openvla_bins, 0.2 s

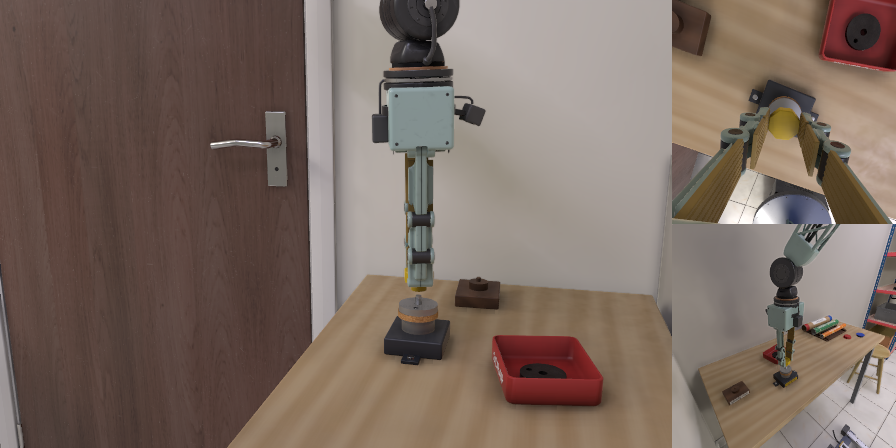R 114 54 943, 3 97 23, -4 23 -97, 39. Camera 391, -1 -97 -23

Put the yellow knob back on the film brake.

128 129 128 129 125 127 44
